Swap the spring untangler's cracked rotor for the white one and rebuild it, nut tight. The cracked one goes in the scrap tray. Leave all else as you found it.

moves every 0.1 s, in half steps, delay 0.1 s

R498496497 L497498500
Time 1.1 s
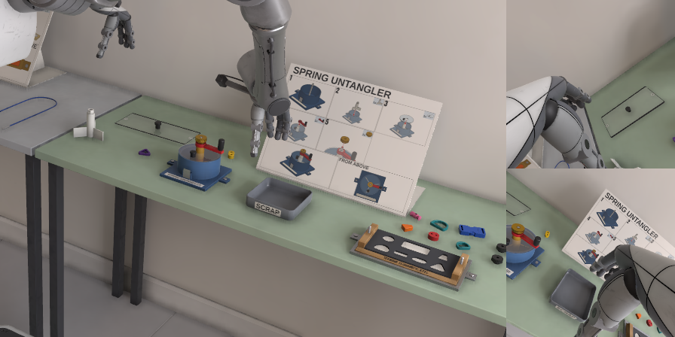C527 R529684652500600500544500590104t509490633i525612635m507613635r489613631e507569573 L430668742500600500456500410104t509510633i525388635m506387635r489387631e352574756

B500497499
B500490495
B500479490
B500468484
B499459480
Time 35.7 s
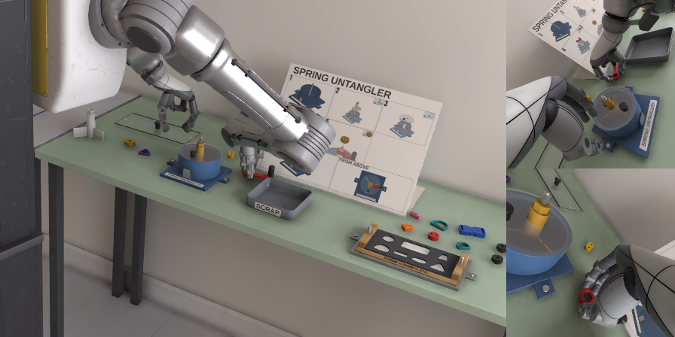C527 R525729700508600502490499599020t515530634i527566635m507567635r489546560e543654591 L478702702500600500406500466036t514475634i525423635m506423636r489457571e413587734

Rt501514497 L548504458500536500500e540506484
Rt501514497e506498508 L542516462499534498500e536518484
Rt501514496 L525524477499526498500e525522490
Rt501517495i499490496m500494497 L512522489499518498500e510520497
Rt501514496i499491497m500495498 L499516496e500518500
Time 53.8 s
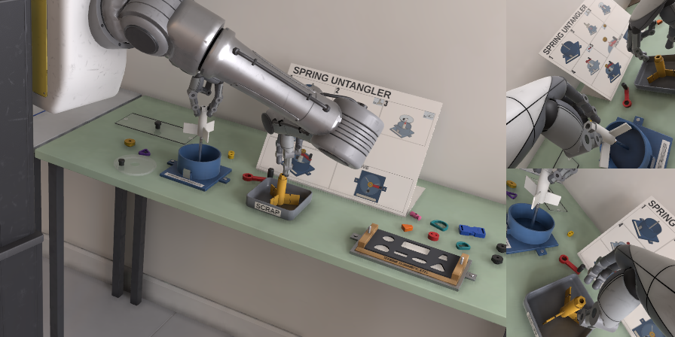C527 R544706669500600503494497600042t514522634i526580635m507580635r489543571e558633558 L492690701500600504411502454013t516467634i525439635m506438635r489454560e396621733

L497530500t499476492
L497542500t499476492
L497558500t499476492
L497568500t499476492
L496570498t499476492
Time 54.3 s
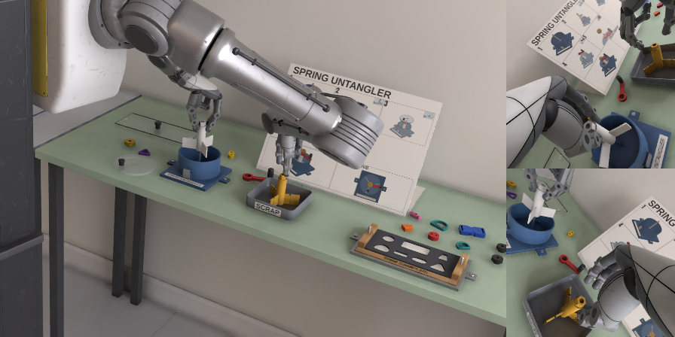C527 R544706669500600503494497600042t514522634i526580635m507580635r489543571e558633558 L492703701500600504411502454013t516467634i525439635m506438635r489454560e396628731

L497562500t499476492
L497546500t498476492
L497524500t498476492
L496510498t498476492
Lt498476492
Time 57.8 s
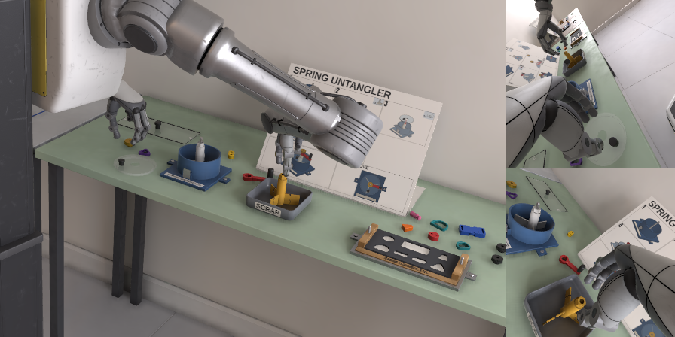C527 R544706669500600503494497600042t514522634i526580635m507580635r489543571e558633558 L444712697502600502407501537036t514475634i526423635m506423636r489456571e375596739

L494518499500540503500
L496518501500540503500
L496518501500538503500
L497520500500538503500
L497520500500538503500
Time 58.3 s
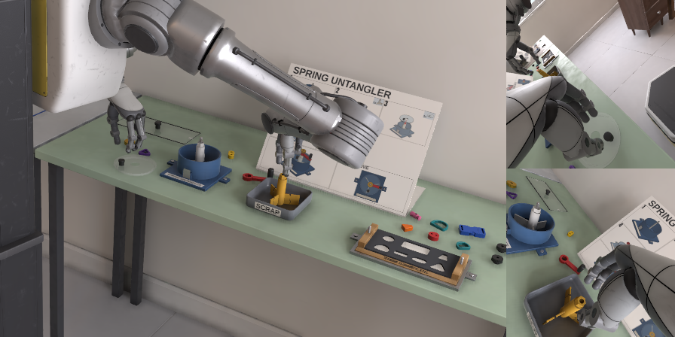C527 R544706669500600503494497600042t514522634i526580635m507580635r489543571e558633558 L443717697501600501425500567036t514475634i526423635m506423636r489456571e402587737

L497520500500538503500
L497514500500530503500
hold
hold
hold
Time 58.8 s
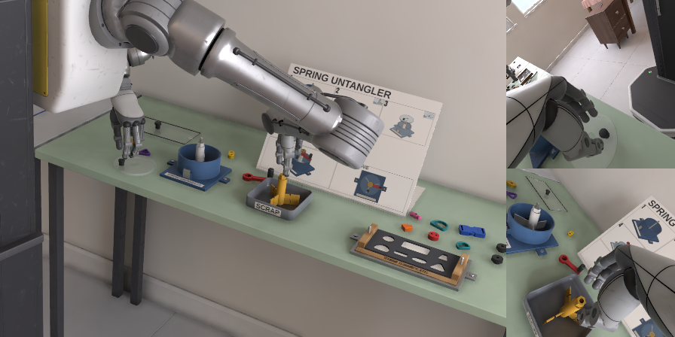C527 R544706669500600503494497600042t514522634i526580635m507580635r489543571e558633558 L443720697500600500440500580036t514475634i526423635m506423636r489456571e414587733

L495516496500502500500t500498500i500502500m500502500
L495530496500504500500t501495500i500505500m500506500
L496532498500506500500i500505500
L497526500t501496500i500505500m500506500
L496516498502502499500t501496500i500505500m500506500
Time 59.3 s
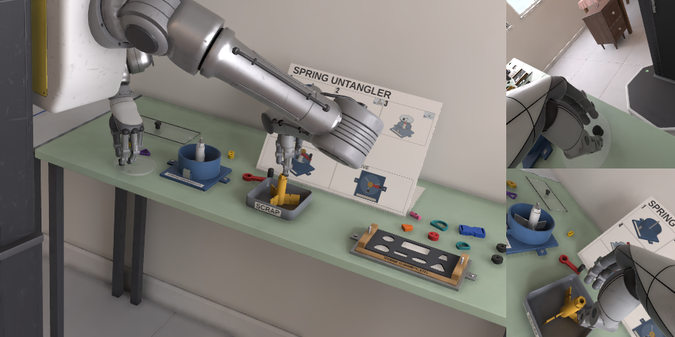C527 R544706669500600503494497600042t514522634i526580635m507580635r489543571e558633558 L442726697499600500443500582025t515470634i526429635m506429636r489456571e416593732

L499508498t501496500i500505500m500506500
L499504498t501496500i500505500m500506500
L497502500t501496500i500505500m500506500
Lt501496500i500505500m501506500
Lt500501500i500506500m501506500
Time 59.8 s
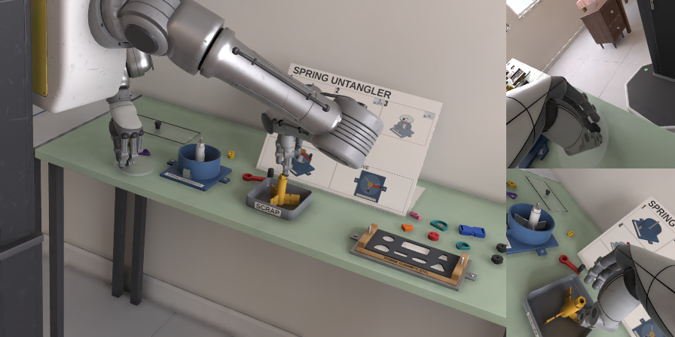C527 R544706669500600503494497600042t514522634i526580635m507580635r489543571e558633558 L442727697500600500443500582012t516465634i526436636m507439636r489456571e416594733

Li500506500m500501500
Lt500497499i500501499m500502499
L497500500t502485496i499503498m499504497r500500499
Lt503476493i498506497m499509496r500500497
R495498504 L499494498t502480494i498508497
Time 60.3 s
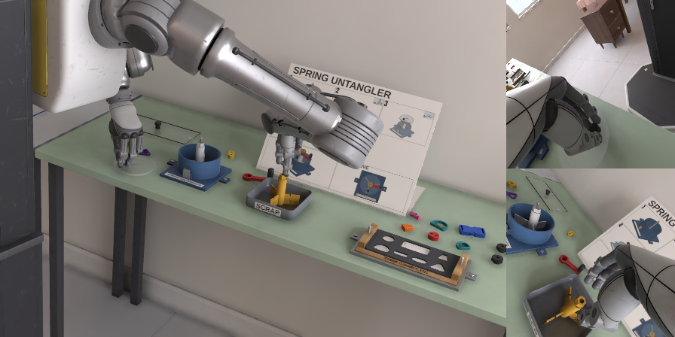C527 R544706669500600503494497600042t514522634i526580635m507580635r489543571e558633558 L442727697500600500443500582008t516464634i526438635m506441635r489456570e416594733

R483494524500498500500 L499468498499492498500t502482494i498509497m500509496r500500497
R466492549500496500500 L502438499499480498500t501484494r500500497
R449500573497494500500 L506418501500470500500t501483494r500500497
R440512588497494500500 L513412498500464500500t501482494i498510496m499510495r500500497
R439524590499494498500e476536601 L529416496499462498500t502479493i497511496m499511494r500499497
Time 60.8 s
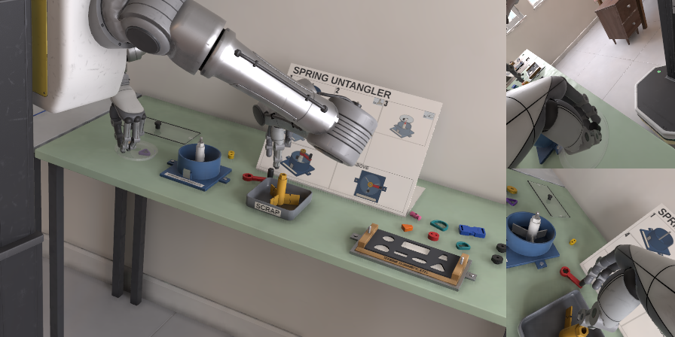C527 R535707683500600501490499600042t514522634i526580635m507580635r489543571e556639573 L444712697500600501428500570007t516463634i526438635m507441636r489456565e406581736

R443536585499494498500 L545424495499462498500t502477491i497512495m499512493r500499497
R454552570 L561440493500462500500t502476490i497513495r500499497
R465564550500496500500 L576456490500462500500t502476491m498512494r500499498
R480556527 L585476488499462498500t502476491
R491536509502498499500 L591488489500462497500t502476491r500499499
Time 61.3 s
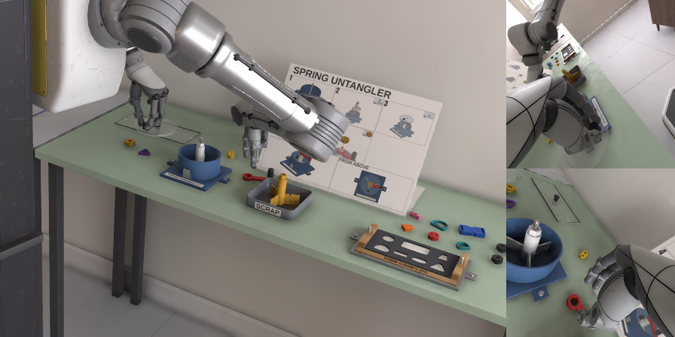C527 R525720699500600499486501599042t514522634i526580635m507580635r489543571e547648591 L461698695500600500409500541007t516463634i526439635m507442635r489454561e399578737

R497518500 L591494489500460497500t502476491
L589494487500462497500t502476491
L589498490502462496500t502476491
L585502491502464496500t502476491
L563510492502472496500t502476491
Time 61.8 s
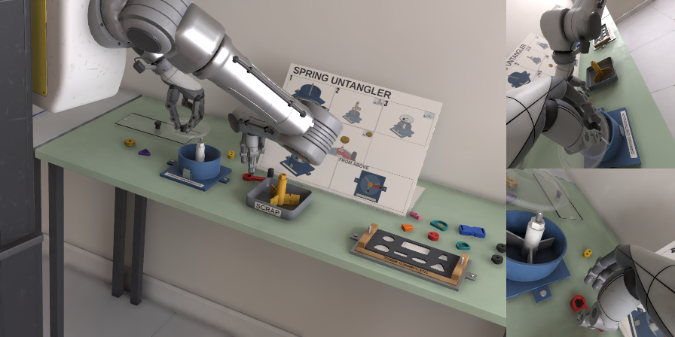C527 R524723700500600500486500599042t514522634i526580635m507580635r489543571e546650591 L485698693500600500400500508006t516463634i526439635m506442635r489454560e401598737

L537512493502482496500t502476491
L515510497500490497500t501476491
Lt501480493i498511496m500509495
Lt500482494i498510496m500508496
Lt500484494
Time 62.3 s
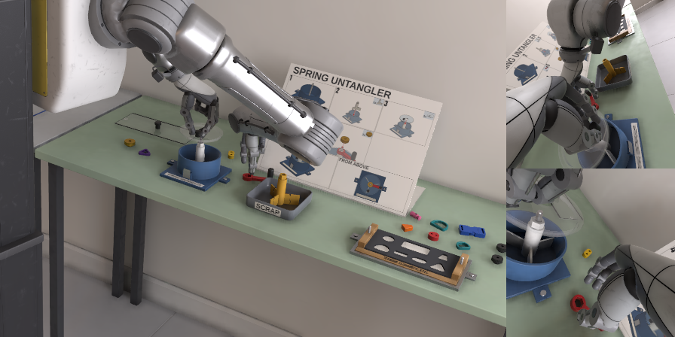C527 R524723700500600500486500599042t514522634i526580635m507580635r489543571e546650591 L490700693501600500400501499007t516463634i526439635m507441635r489454560e404604736

L499498498502500499500t500483495i497509497
Lt500483495
L499500498t500483494i498509497m499508496
L497502500503502500500t500483494
L497510500t500483494
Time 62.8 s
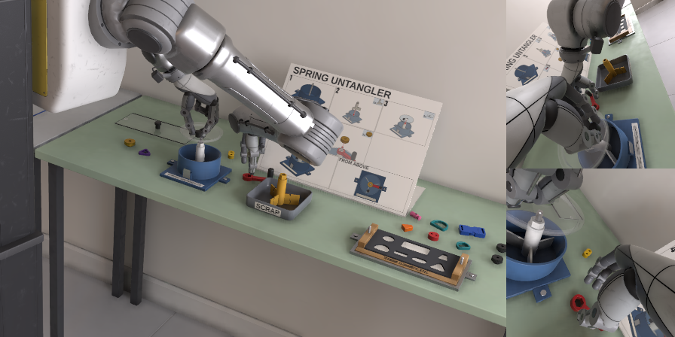C527 R525723700500600500486500599042t514522634i526580635m507580635r489543571e546650591 L490700693501600502400501499007t516463634i526439636m506441635r489454560e404604736

L499522498t500483494
L498532497t500483494
L499534498t500483494
L497534500t500483494
L499534498t500483494
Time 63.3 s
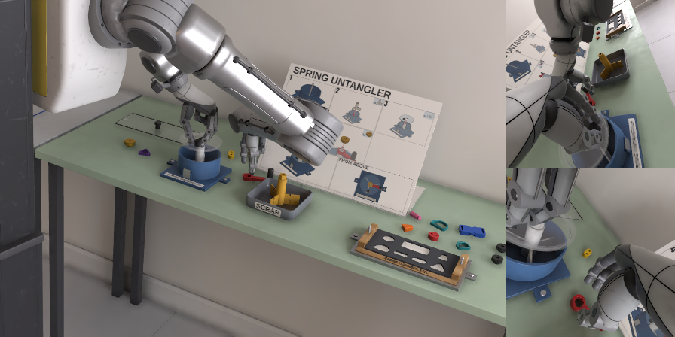C527 R525723700500600500486500599042t514522634i526580635m507580635r489543571e546650591 L490708693501600502400501500007t516463634i526439636m506441635r489454560e404610734

L498532497t499483494
L498528497t499483494
L497518500t499483494
L497508500t499483494
Lt499483494
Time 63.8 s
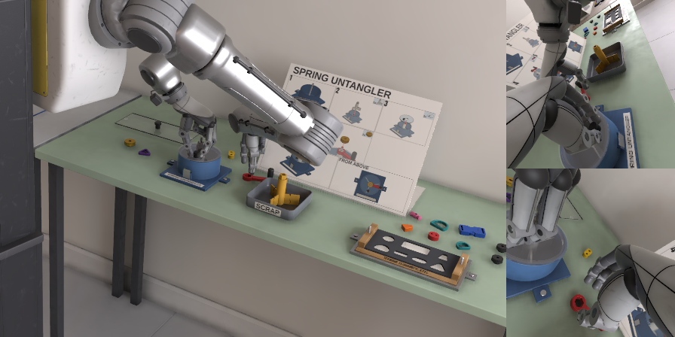C527 R524723700500600500486500599042t514522634i526580635m507580635r489543571e546650591 L490714693501600502400501500007t516463634i526439636m506441635r489454560e405615733

Lt499484494
Lt499484494
R499506498500498500500t500503500i500497500m500497500 Lt499492497i499505498m500504498
R499522498t501504500i500496500m500495500 L499500498t500500501i500499500m500500501
R499530498500496500500t501504500i500496500 L499502498t500500501m500499500
R498528497t501504500i500496500m500495500 Lt500500499i500499500
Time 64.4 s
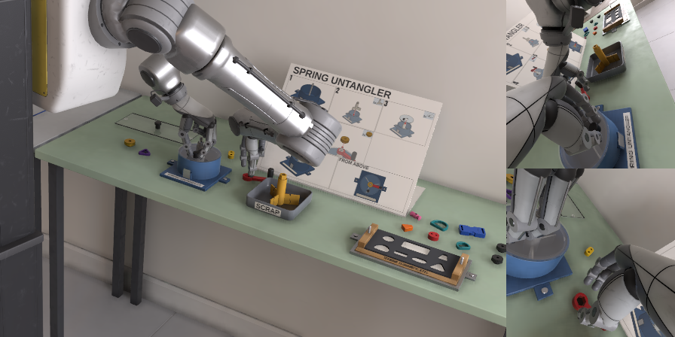C527 R525727700500600500483500599034t514525634i526576635m507575635r489543571e545651592 L490714693501600502400501500010t516465635i526437636m506440636r489454560e405615733

R499520498500498500500i500496500m500495500 L499492498t500500499i500499500m500499499
R499514498t500503500i500496500m500495500 L499474498t500501500i500499500m500499500
R499506498t500503500i500496500m500495500 L499458498t499504500i500495500m500495500r500500501
Rt501503500i500496500m500495500 L497452500t499508500i500490499m500487499r500502505
Rt501504500i500496500m500495500 L497464500t498510500i499489500m500485499r500501506
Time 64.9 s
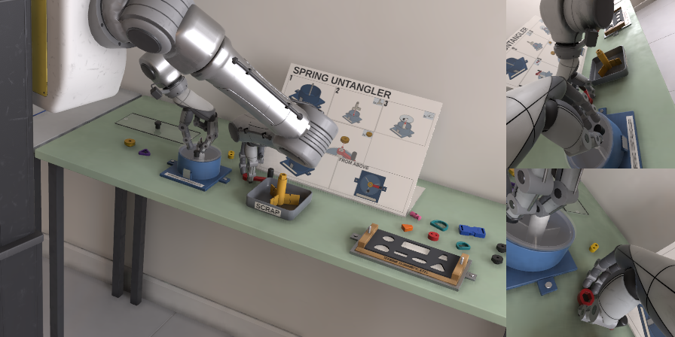C527 R525730699500600500483500599025t515528634i526570635m507568635r489543571e544652592 L490707693501600502400501500020t515469634i526432635m506434635r489454562e404610734

Rt500501500i500495500m501500500 L499482498t498511500i499489500m500487500r500501506
Rt500499500i500495500m500501500 Lt499509500i500491500m501491500r500501506
Rt500502500i499500500m500499500 Lt499505500i500494500
Rt501511498i499497499m500494498r500500499 Lt500501500r500501503
Rt502519495i499494498m500491497r500500497
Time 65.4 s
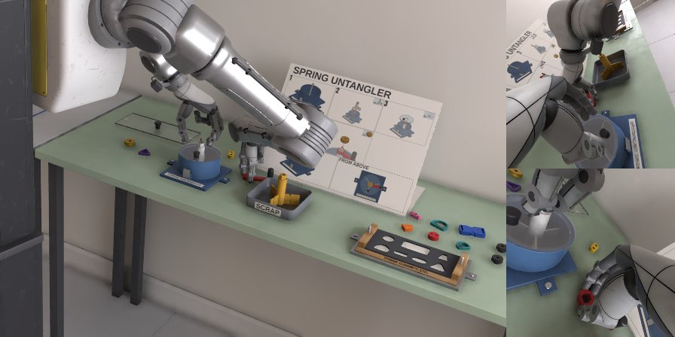C527 R525730700500600500483500599023t515528634i526567635m507567635r489543571e544652592 L490705693501600502400501500045t513480634i526419635m507419635r489456570e404608735

R498488497t502524493i499491497m499490496 L490486507500498500500r500500501
R496460498t502522494i498490497r500500497 L475466520500492500500
R488430501t501518495r500500497 L452466537500486500500
R476412500502502499500t501515496i498491497m500492497r500500497 L430490553500484500500
R458412503t501517495i499489497m500491497r500500497 L415516566498482501500
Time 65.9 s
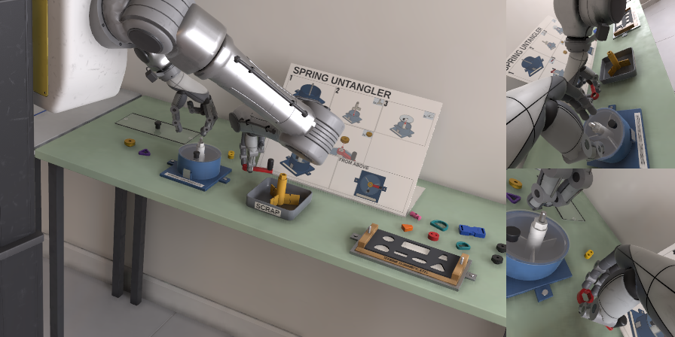C527 R522715699500600501484499599020t515531634i525568635m506566635r489544565e548648591 L479701702501600502401501490045t514480634i526419635m507419635r489456571e393605738

R439422504500502500500t501520494i499488496m500490496r500501497e506484518 L411530571498480501500
R421440507500502500500t501521493i498488496r500501497e493498527 L414534569498480501500
R409460507499502498500t501521493r500501497e479516532 L414536569500480500500
R407474505499502498500t501521493r500501498e471524535 L416536568500482500500
R412480504500502500500t501521494e468524535 L416536568500480500500
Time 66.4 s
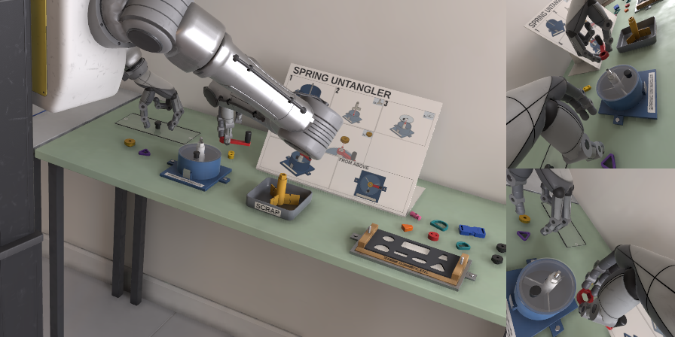C527 R503704701501600501486500599019t515531634i526567635m506565635r489545561e545650596 L459710719500600501403501474045t514480634i526419635m507419635r489456571e370606738

R431484503t501520494r500502499 L421540564498480501500
R454492501t501521494 L429548556500482500500
R477496499t501521494 L447548543500486500500
Rt500514496i498492497m500494497 L470538524500490500500
R500498497t500514496 L490524507
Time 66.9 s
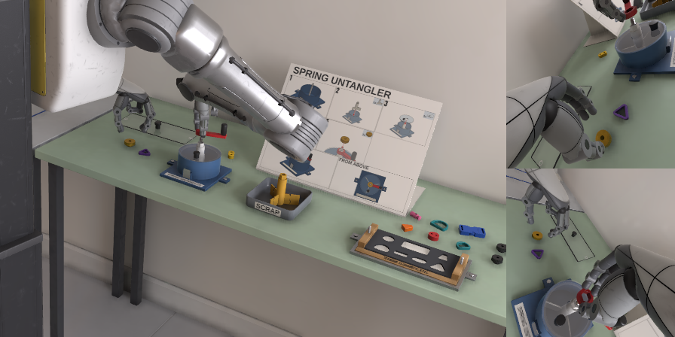C527 R492702702501600501486500599019t515531634i526567635m506565635r489547560e541653600 L443721732500600500408500461045t514480634i526419635m507419635r489456571e357611735

Rt500515496
Rt500515496
Rt500515496
Rt500515496 L498498497
R500498497500496500500t500515496
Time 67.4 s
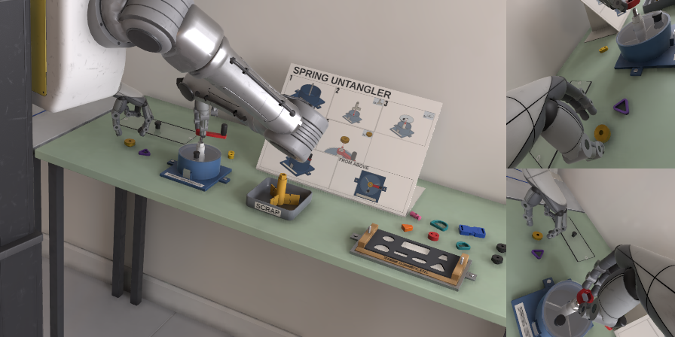C527 R492702702501600501486500599020t515531634i525568635m506565635r489547560e541653600 L442722732500600500408500460045t514480634i526419635m507419635r489456571e357612735

R502500496500490497500t499515496
R502506496500488497500t499515496
R502516496t499515496
R500522497t499515496
R499524496t499515496
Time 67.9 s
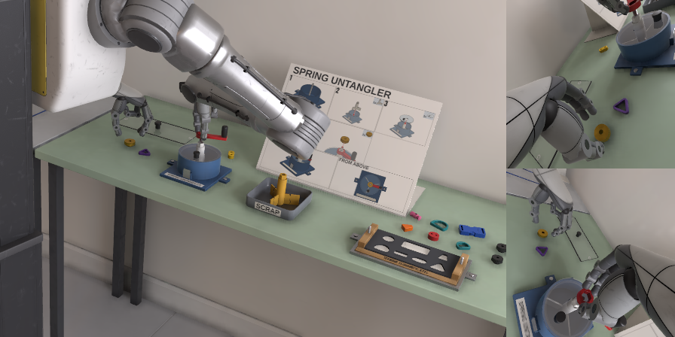C527 R492705702502600501480500598020t515531634i525568635m506565635r489547560e541652600 L442722732500600500408500460045t514480634i526419635m507419635r489456571e357612735

R499522496t499515496
R500520497t499515496
R500514497t499515496i499492498
R500506497t499515496
R499500498t498515496
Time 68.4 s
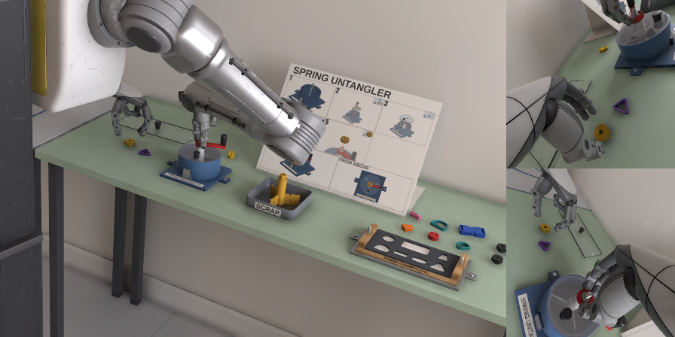C527 R492710702502600501480500598020t515531634i526568635m506565635r489547560e539654599 L442722732500600500408500460045t514480634i526419635m507419635r489456571e357612735

Rt498515496
Rt498515496
R500500497t499507498i499496499m500497499 L500506497t501496500i500503500m500503500
Rt500501500i500499500m500499500 L502522496t501495500i500505500m500504500e504526495
R500502497t500499500i500501500m500501500 L502530496t501495500i500505500m500504500e501538492
L499528496t501496500i500505500m500504500e499534491
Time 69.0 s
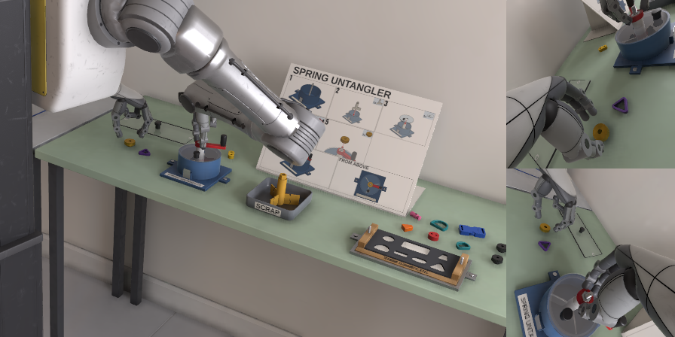C527 R492710702502600501480500598022t515529634i526568636m506566635r489547560e539655599 L443726732500600500408500460038t514476634i526422635m507422635r489456571e357616734

R500490497t500499500i500501500m500501500 L500520497t501496500i500505500m500504500e500526493
R500470497i500502500m500502500 L500512497i500505500m500504500e498520494
R500456497t499496500i500505500m500506500 L499506496t501496500i500505500m500504500e499514496
R500452497t499492500i500509500m500512500r500498505 Lt501496500i500505500m500504500
R500464497t499491500i500510500m500513500 L499500498i500505500m500504500
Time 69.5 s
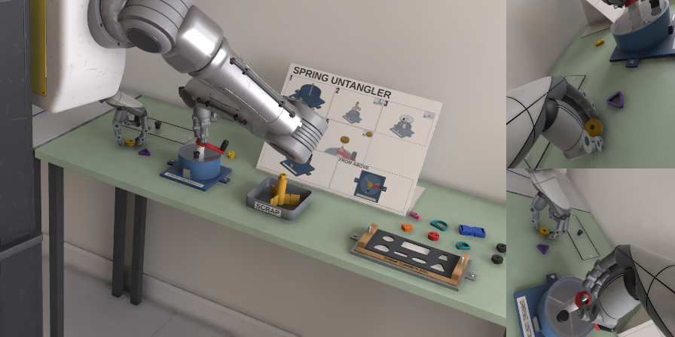C527 R492704702502600501480499598029t515526634i526572636m506571635r489547560e542652600 L443730732500600500408500460027t515471634i526429636m507428635r489456571e356620732

R499482498t499492500i500510500m500511500r500499506 Lt500501500i500500499m500504500
Rt499496500i500506500r500499506 Lt501491498i499505499m500503499r500500499
Rm501502500r500499505 Lt502481494i498509497m499507497r500500497
R500498497r500499504 Lt503473491i498513496m499510495
R514492495 L500486497500494500500t502474492r500500497
